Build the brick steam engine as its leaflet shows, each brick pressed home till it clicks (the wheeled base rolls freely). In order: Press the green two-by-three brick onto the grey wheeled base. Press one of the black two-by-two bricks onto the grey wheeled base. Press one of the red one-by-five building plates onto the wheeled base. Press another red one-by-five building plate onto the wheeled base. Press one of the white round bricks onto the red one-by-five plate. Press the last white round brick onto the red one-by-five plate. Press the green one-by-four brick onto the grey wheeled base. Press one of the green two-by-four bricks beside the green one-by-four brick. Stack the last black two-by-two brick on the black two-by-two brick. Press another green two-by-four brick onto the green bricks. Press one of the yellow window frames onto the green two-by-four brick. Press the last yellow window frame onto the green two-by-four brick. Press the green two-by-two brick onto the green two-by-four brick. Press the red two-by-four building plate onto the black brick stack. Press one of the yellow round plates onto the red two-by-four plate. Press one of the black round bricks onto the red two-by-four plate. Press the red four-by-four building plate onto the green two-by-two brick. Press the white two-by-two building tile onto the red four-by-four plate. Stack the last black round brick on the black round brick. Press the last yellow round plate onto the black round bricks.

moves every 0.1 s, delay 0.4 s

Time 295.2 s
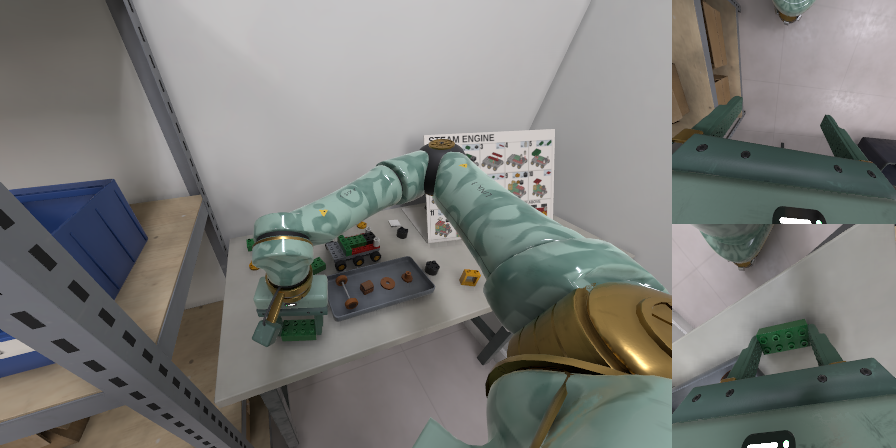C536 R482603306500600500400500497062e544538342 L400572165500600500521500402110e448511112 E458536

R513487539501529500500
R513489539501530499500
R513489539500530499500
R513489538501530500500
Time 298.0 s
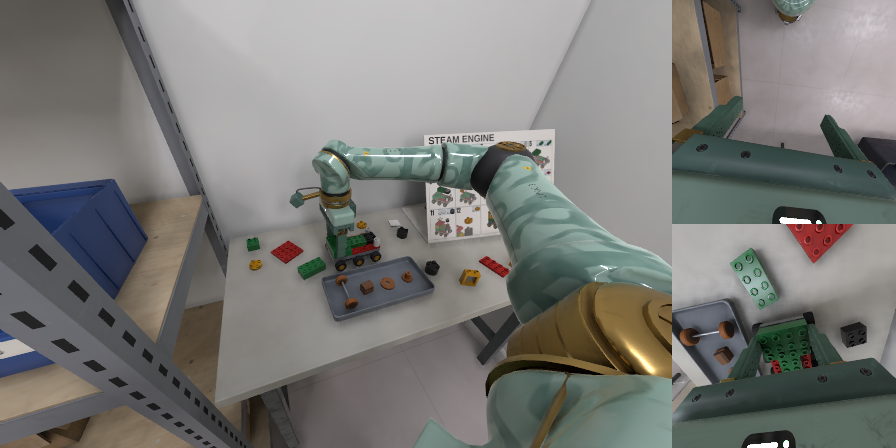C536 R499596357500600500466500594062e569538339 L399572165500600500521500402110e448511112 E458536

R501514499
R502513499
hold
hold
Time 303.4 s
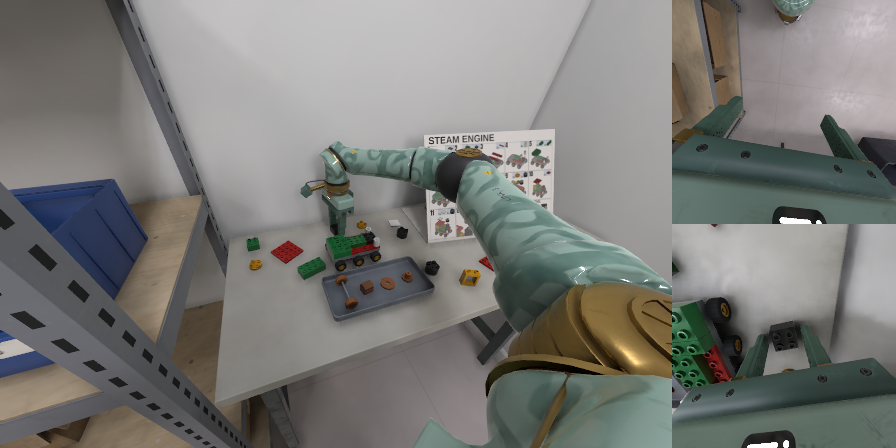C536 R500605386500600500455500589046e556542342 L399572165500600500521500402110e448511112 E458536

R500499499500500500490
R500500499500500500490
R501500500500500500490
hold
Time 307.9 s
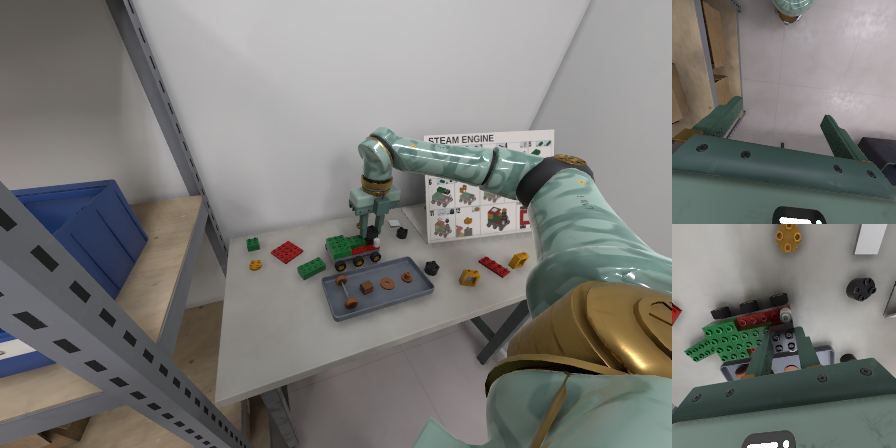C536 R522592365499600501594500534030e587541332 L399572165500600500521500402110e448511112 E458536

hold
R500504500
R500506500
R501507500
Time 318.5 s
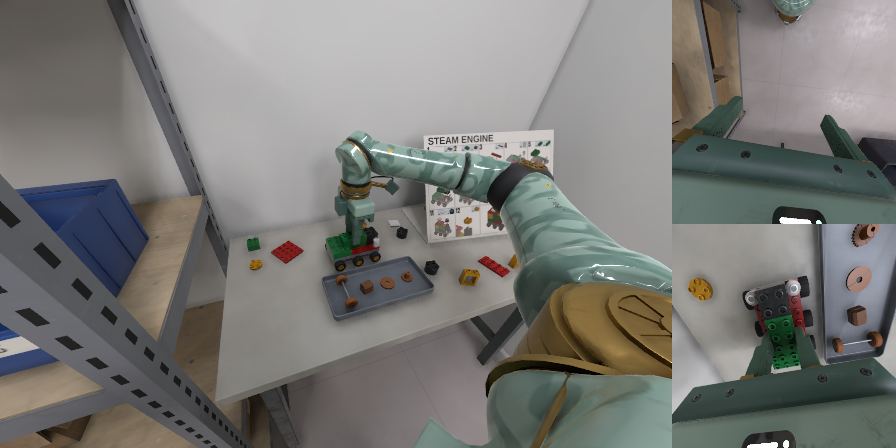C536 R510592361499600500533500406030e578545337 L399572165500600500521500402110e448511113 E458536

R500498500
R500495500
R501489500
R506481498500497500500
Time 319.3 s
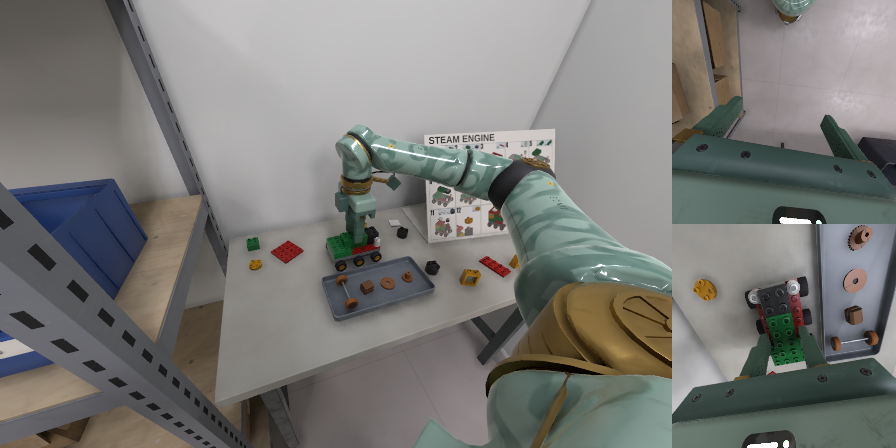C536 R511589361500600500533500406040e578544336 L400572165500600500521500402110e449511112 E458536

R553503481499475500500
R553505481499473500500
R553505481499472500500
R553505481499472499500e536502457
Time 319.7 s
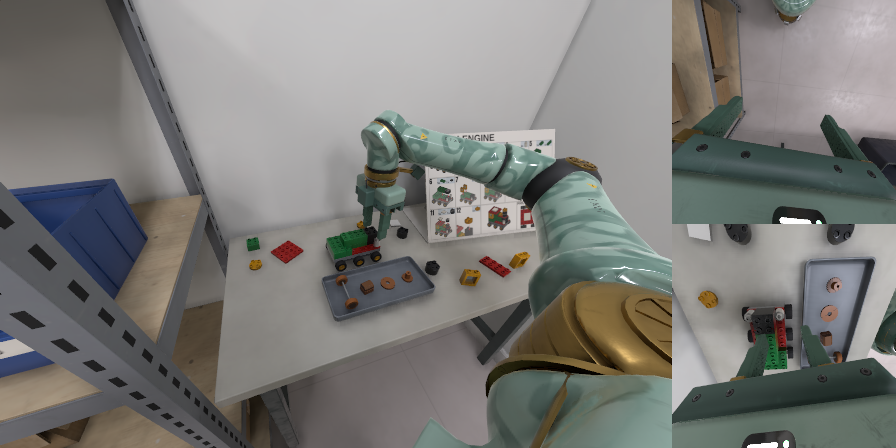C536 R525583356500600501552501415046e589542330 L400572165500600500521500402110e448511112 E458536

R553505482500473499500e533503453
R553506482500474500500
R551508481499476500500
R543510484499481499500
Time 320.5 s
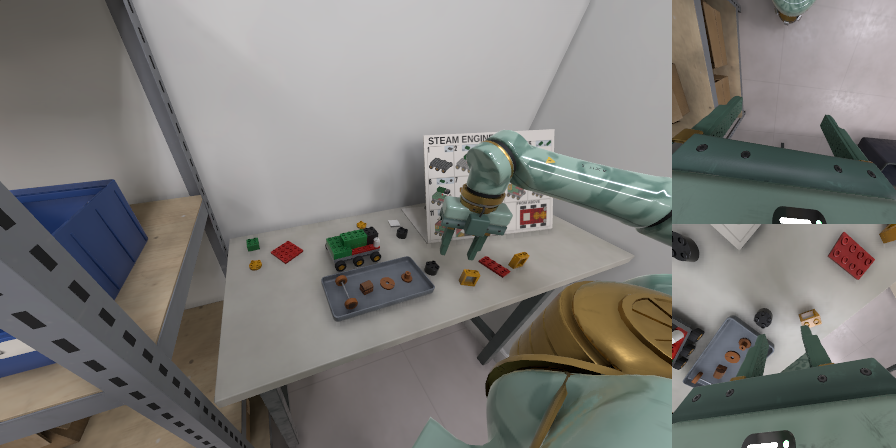C536 R569589341499600500597500475046e620542293 L399572165500600500521500402110e448511112 E458536

hold
hold
hold
hold
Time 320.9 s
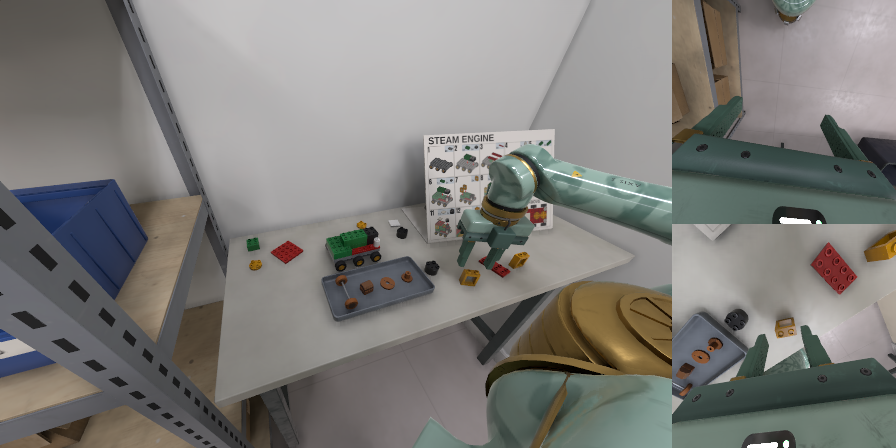C536 R577593338500600500599500487046e624542283 L399572165500600500521500402110e448511112 E458536

hold
R501502499
R501504499
R500505499500501500500
R500506499
R500505499500501500500
R500505500
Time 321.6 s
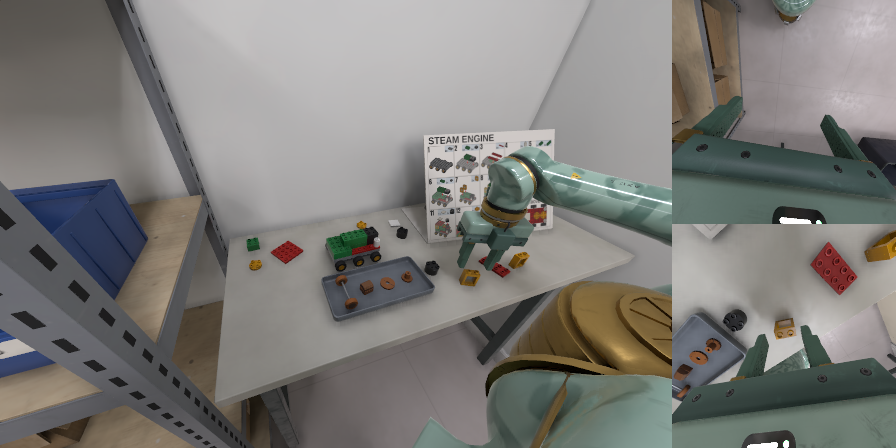C536 R578594338500600500599500486046e624542282 L399572165500600500521500402110e448511112 E458536

R500506500
R500506500
R501505500500501500500
R501505500
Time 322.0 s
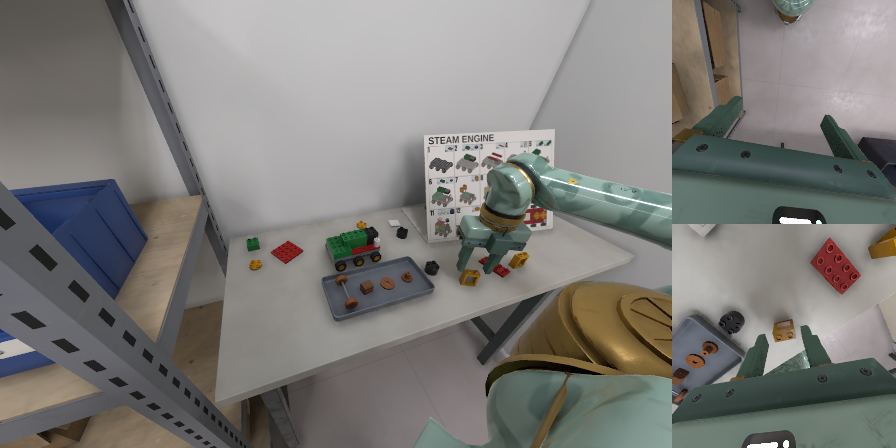C536 R578596338500600500599500485046e624542282 L399572165500600500521500402110e448511112 E458536

R500505500
R500505499
R500504499
hold
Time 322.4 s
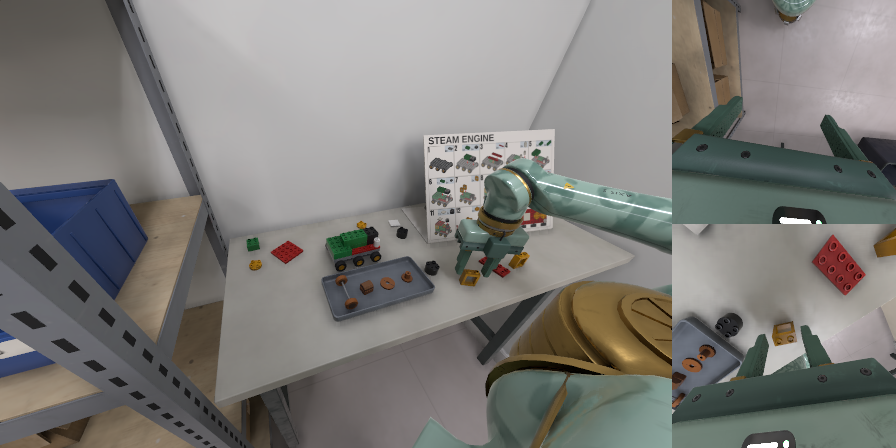C536 R578599338500600500599500484046e624543282 L399572165500600500521500402110e448511112 E458536

hold
R500500500500500500460
R500500500500500500460
R500499500500500500460
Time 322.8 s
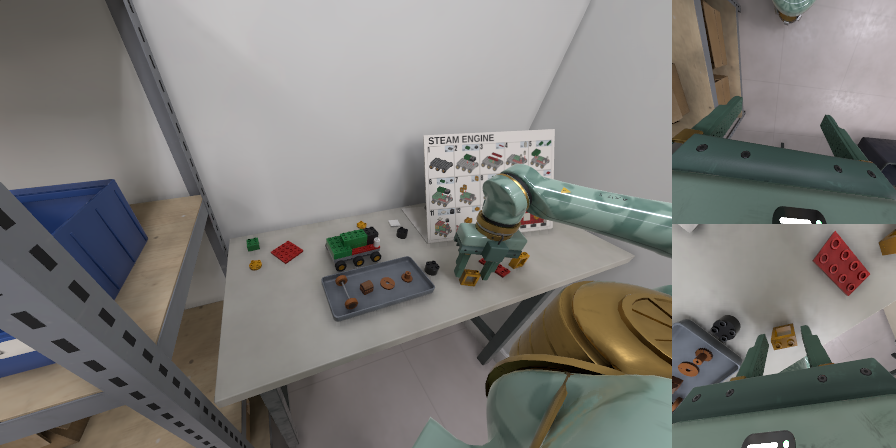C536 R578601338500600500599500484046e624543282 L399572165500600500521500402110e448511112 E458536

R500499500500500500490
R500500500500500500490
R500500500500500500490
hold
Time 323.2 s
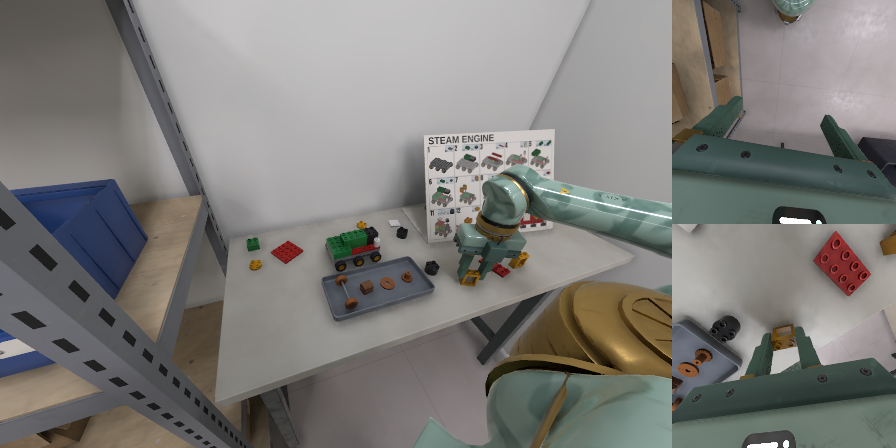C536 R578601338500600500599500484031e624543282 L399572165500600500521500402110e448511112 E458536

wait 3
R500495499
R500489500
R498479501500499500500e499498503
R492470503500497500500e499496507
R479463507500494500500e493493523
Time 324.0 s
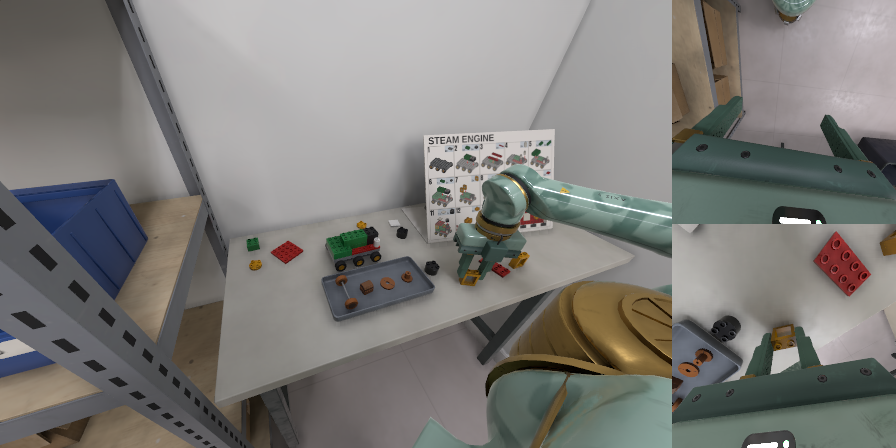C536 R578601338500600500599500484031e624543282 L399572165500600500521500402110e448511112 E458536

R465462511499493500500
R452470516499491500500
R445481519500490500500
R441489520500489500500
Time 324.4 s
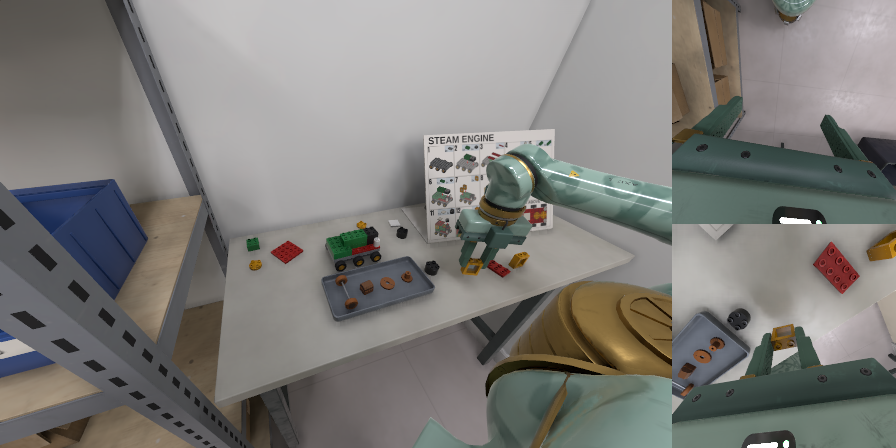C536 R575591339500600501599500487031e624542284 L399572165500600500521500402110e448511112 E458536

R439494520500489500500
R438498520500489500500
R439499520501489501500
R439499520501489501500e448504539
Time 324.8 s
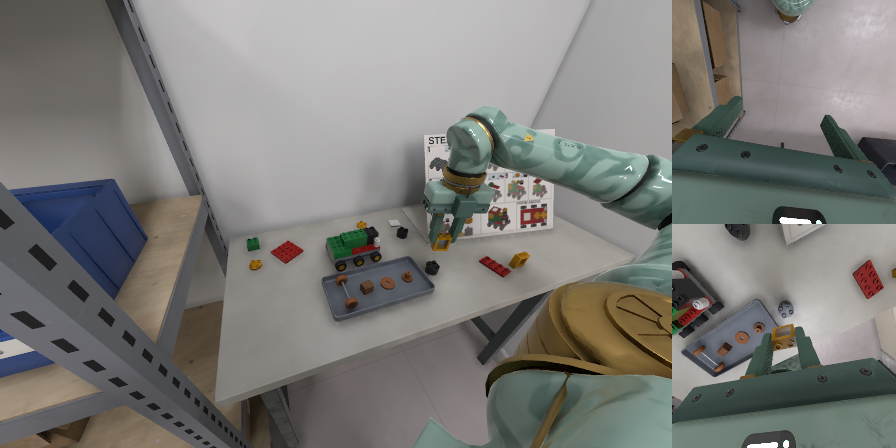C536 R555579345501600500600499501031e615539303 L399572165500600500521500402110e448511112 E458536

R439500520501490501500
R441501520501491501500
R443503519501492501500
R453508516501493500500
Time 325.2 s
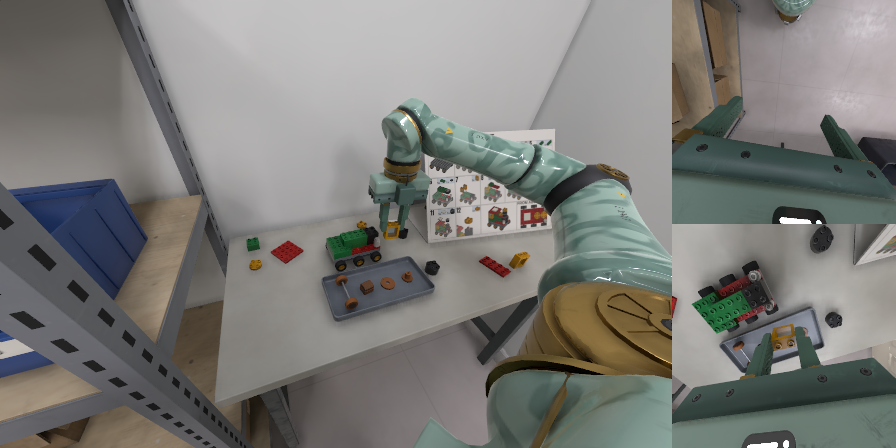C536 R528578354500600499599500517031e595542326 L400572165500600500521500402110e448511112 E458536

R465514512501495500500
R482515507
R494513503501499501500
R500507501
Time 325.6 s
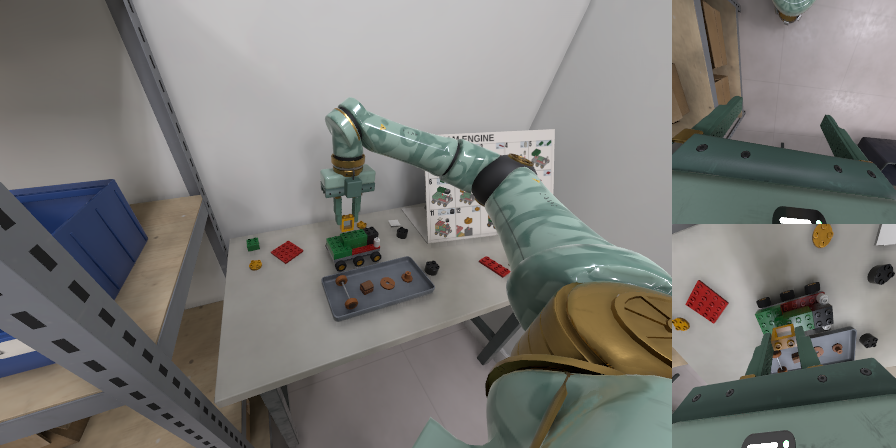C536 R503579362500600499596500530031e572543338 L399572165500600500521500402110e448511112 E458536

hold
R501500500
hold
hold
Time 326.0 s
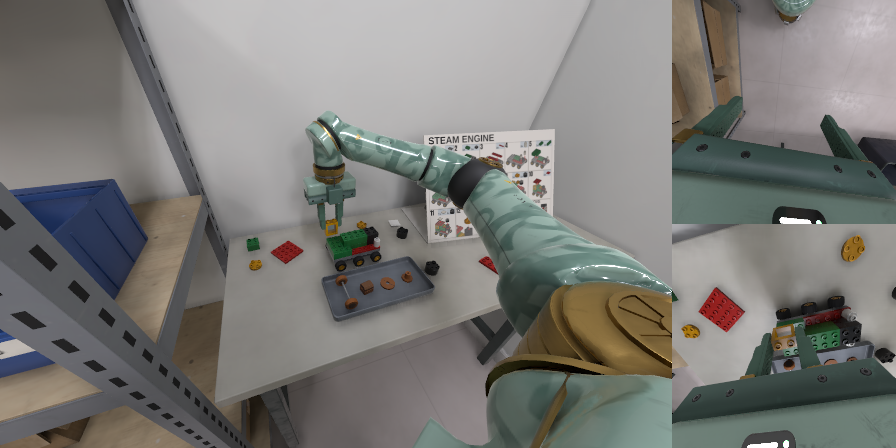C536 R496585364500600500594500533031e562545341 L399572165500600500521500402110e448511112 E458536

R502500498
R503500497
R503502497
R501503498
R500504498
R500503498
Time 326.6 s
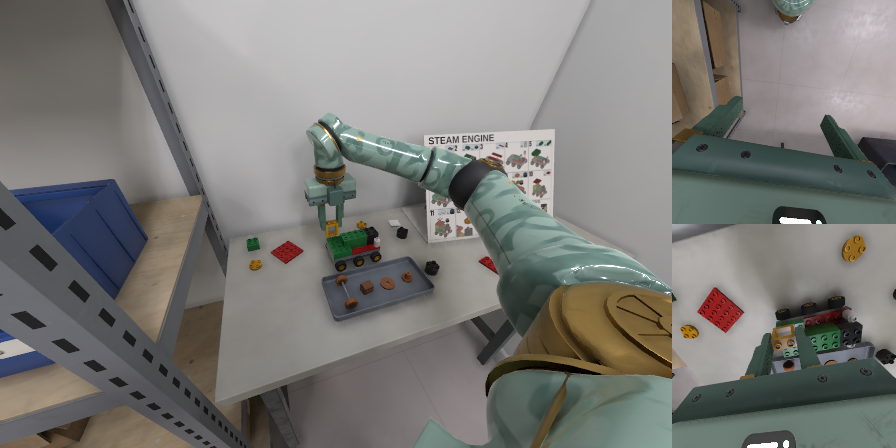C536 R496585364500600500594500533031e563546340 L399572165500600500521500402110e448511112 E458536

R501503499
R501502499
R500503499
R500505499
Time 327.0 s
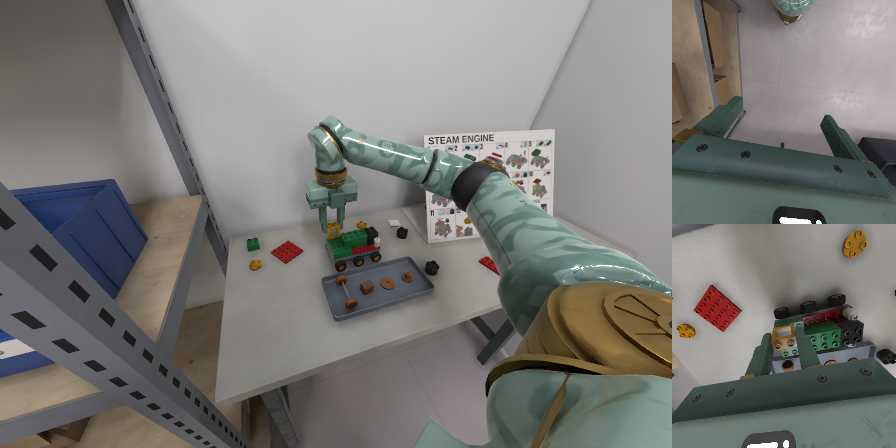C536 R497587363500600500594500533031e564546340 L399572165500600500521500402110e448511112 E458536

R500506499
R501505500
R501505500
hold
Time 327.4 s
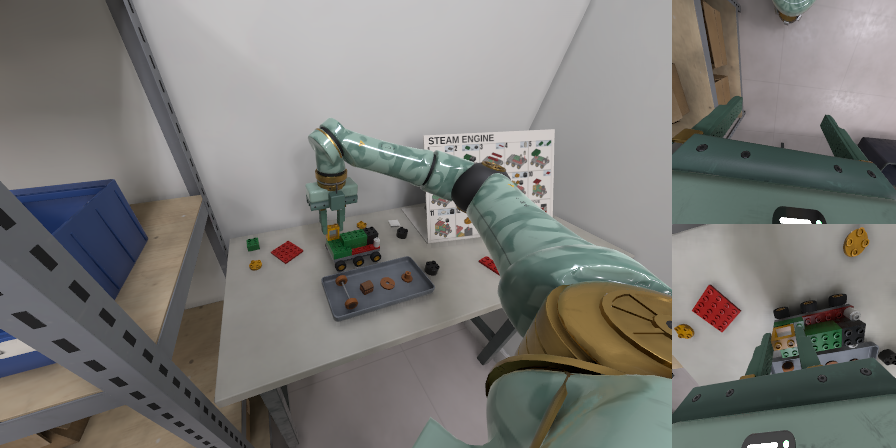C536 R497588363500600500595500533031e564547340 L399572165500600500521500402110e448511112 E458536

hold
R500502499
R500500499500500500510
hold
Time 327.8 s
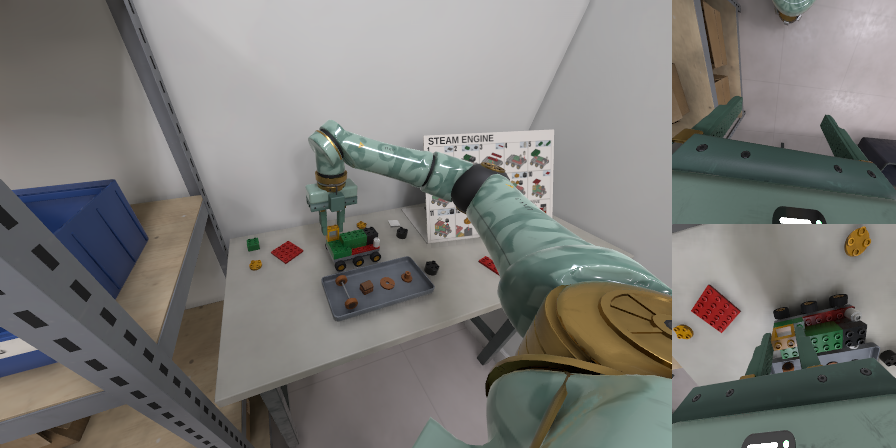C536 R497588363500600500594500533031e564547340 L399572165500600500521500402110e448511112 E458536

hold
R501499500
R501498500
R500495500
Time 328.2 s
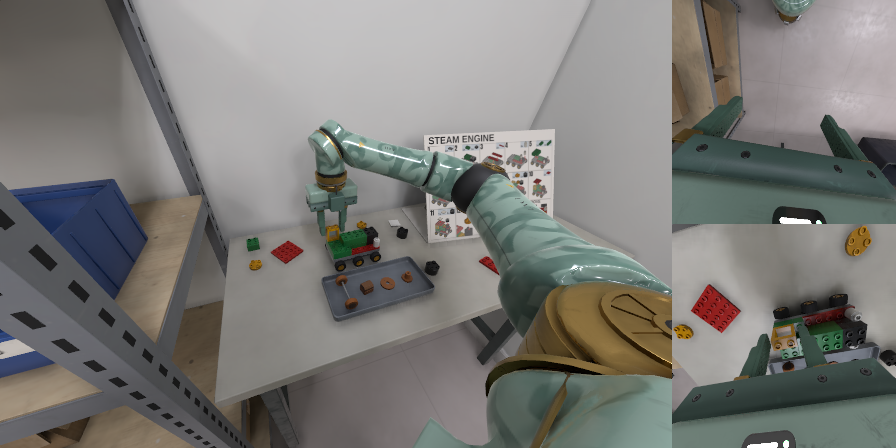C536 R497588363500600500595500533041e564547340 L399572165500600500521500402110e448511112 E458536

R501490500
R505481499
R513475498500500500505
R532481497
R550492495
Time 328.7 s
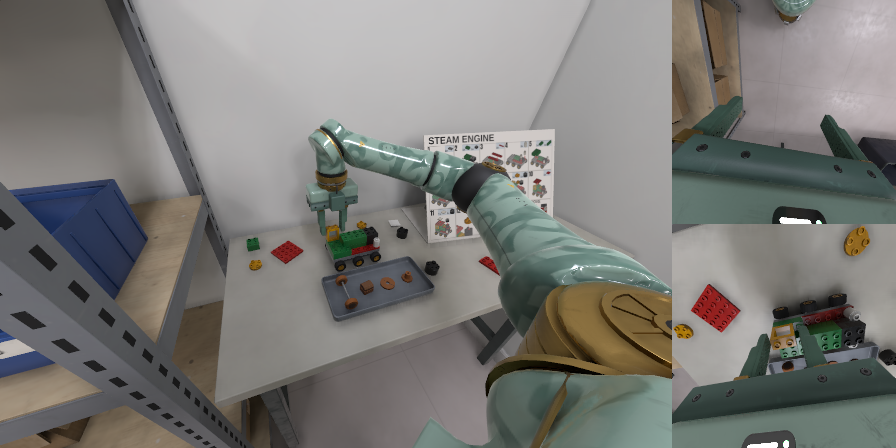C536 R497587363500600500595500533041e564547340 L399572165500600500521500402110e448511112 E458536

R560500494
R562503493
R564505493499501499500
R565506493
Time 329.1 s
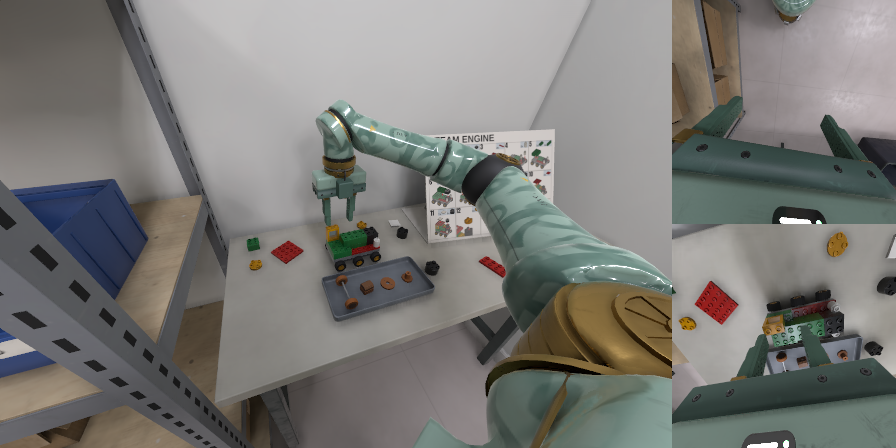C536 R504579362500600501594500533046e570543339 L400572165500600500521500402110e449511112 E458536

R564506493
R563505492
R563505492
R563506493499501500500e530496458
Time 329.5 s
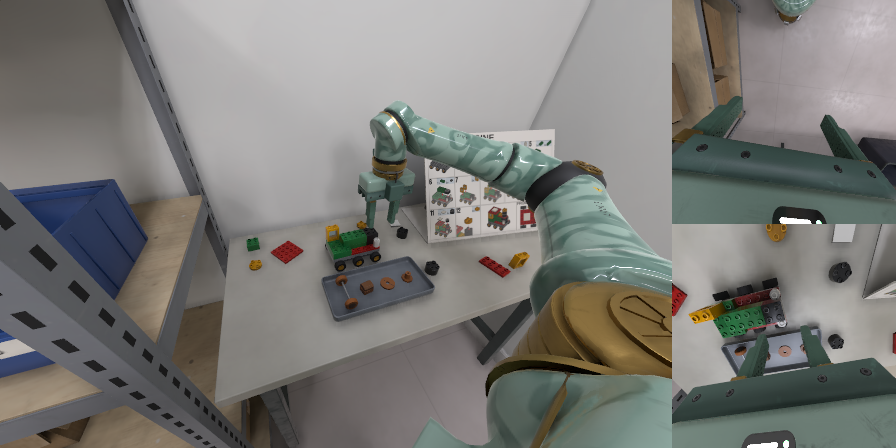C536 R526580360500600501595500533046e593542328 L399572165500600500521500402110e448511112 E458536

R563506494
R563505494
R563505493500501499500
R563505493e513497465
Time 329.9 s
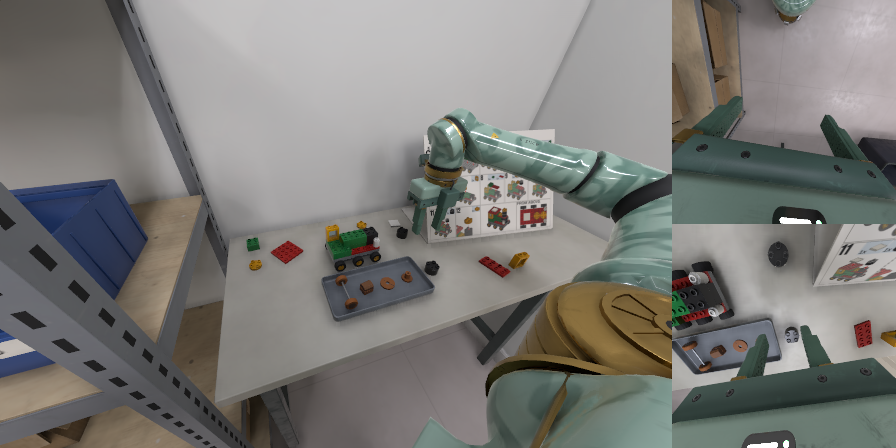C536 R557583357500600500595500532046e611540310 L399572165500600500521500402110e448511112 E458536

R562506493e510498469
R560508494e507498474
R551510495e504498483
R538511496e503502487
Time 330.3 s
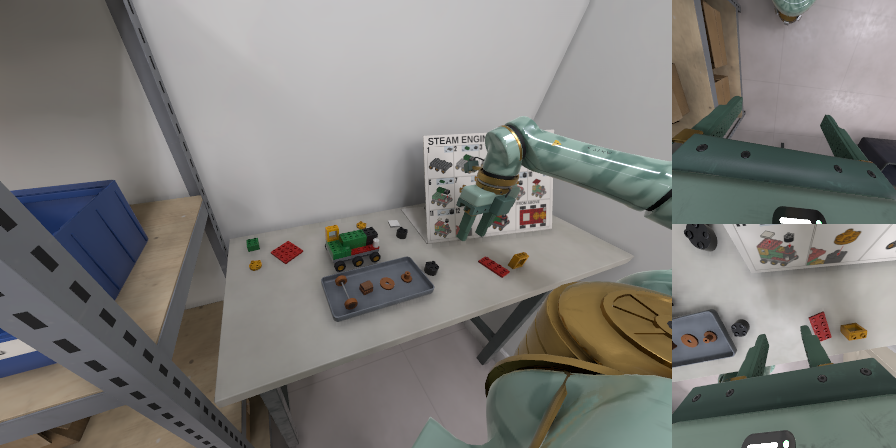C536 R584586354500600500595500531046e621538292 L399573165500600500521500402110e448511112 E458536

R522512498
R512511499
R504506500
hold
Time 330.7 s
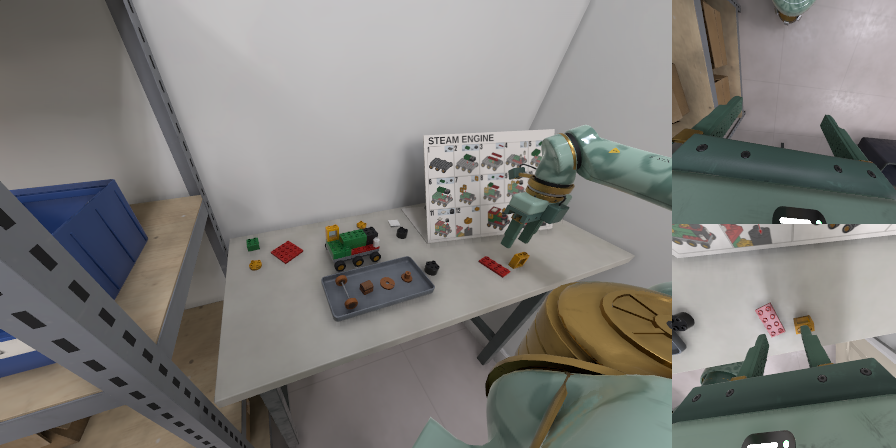C536 R609589352500600500595501531046e624537281 L399572165500600500521500402110e448511112 E458536

hold
hold
hold
hold
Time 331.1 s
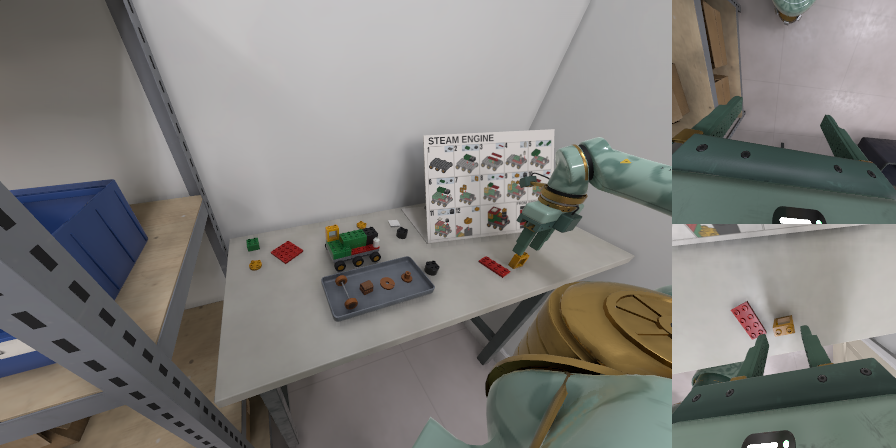C536 R616594351500600500595500531046e625538279 L399572165500600500521500402110e448511112 E458536

R499499500
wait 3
R501501500
R501503499
R501505499
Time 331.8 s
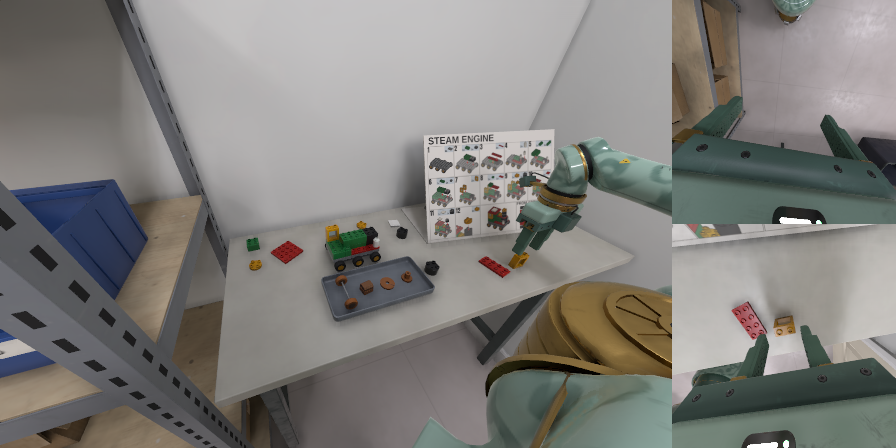C536 R615593351500600500595500531046e625538279 L399572165500600500521500402110e448511112 E458536

R501505499
R501505498
R501506498
R501506499
R500505500
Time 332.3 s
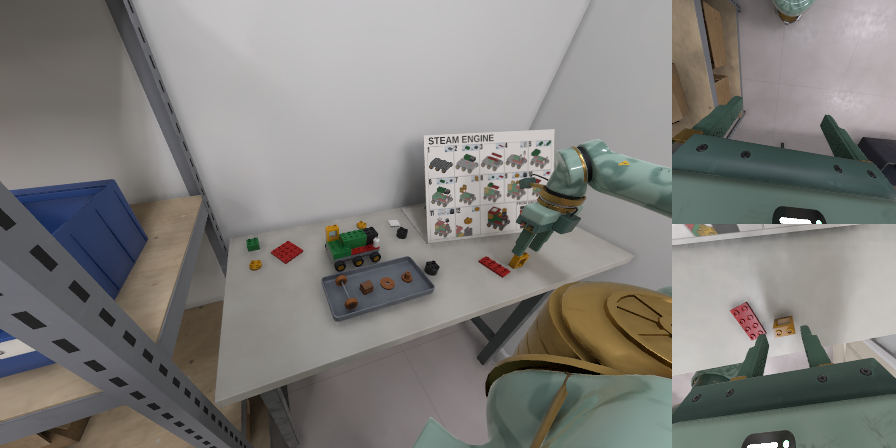C536 R616595351500600500595500531046e625539279 L399572165500600500521500402110e448511112 E458536

R500505500
R500505499
R500505499
R500505500
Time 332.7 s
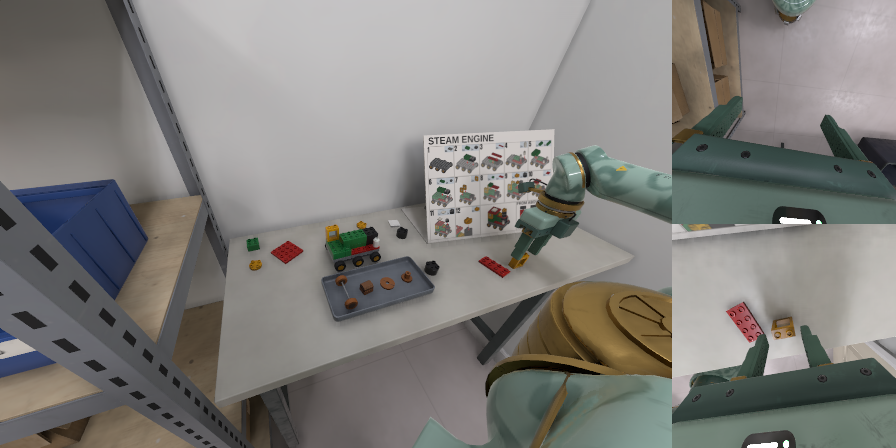C536 R616597351500600500595500531046e625540279 L399572165500600500521500402110e448511112 E458536

R500505500
R500504500
hold
hold
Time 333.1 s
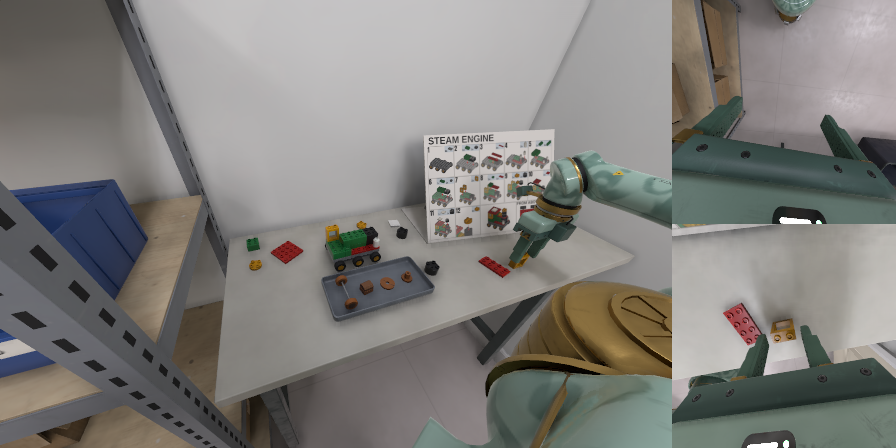C536 R616600350500600500595500531046e625540279 L399572165500600500521500402110e448511112 E458536

R501500499500500500460
R501500499500500500460
R500500500500500500490
R500500500500500500490
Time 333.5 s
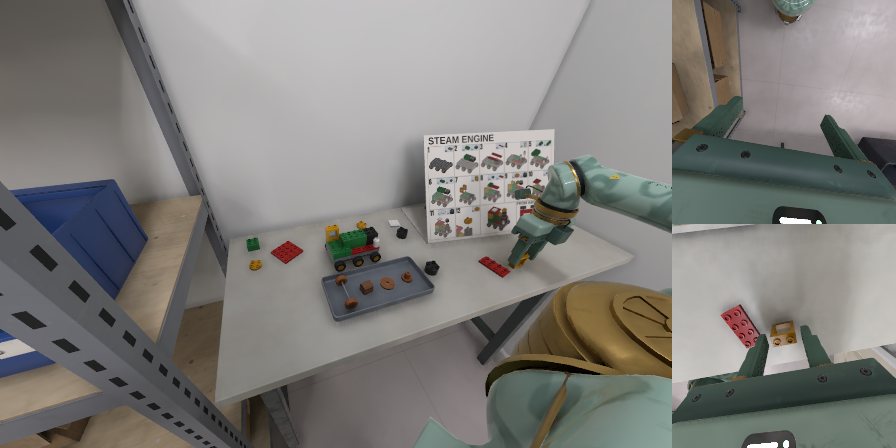C536 R616601351500600500595500531046e625541279 L399572165500600500521500402110e448511112 E458536

R500500500500500500490
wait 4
R500496500
R498491500
R490484500
R480479500e499496503
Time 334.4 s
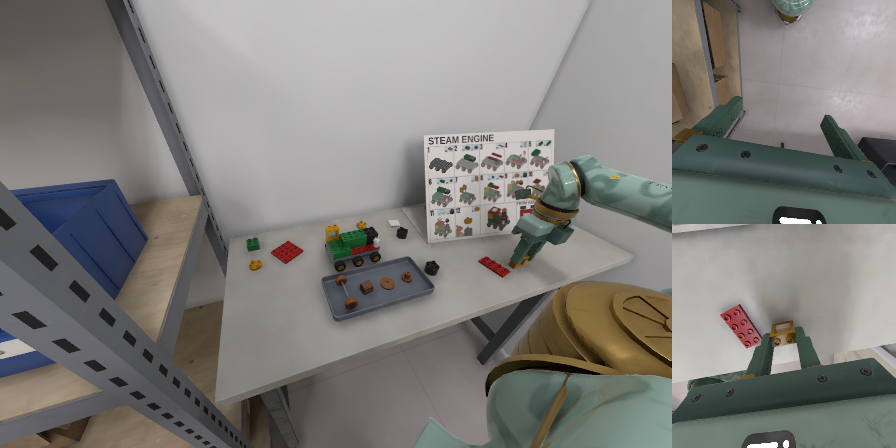C536 R616601351500600500595500531031e625541279 L399572165500600500521500402110e448511112 E458536

R464480500e498498508
R451484500e497500513
R443487500e496501518
R440489500e493503526
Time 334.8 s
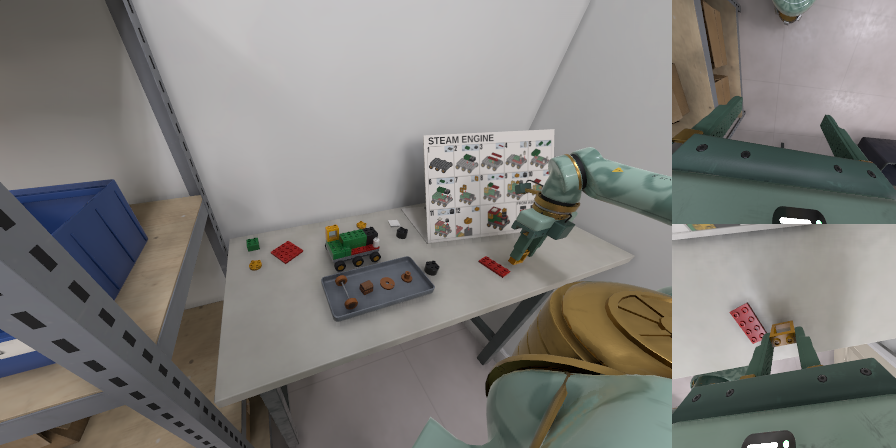C536 R613596351500600500595500531031e625539279 L399572165500600500521500402110e448511112 E458536

R439490500500499501500
R439490500
R438490500
R439490500
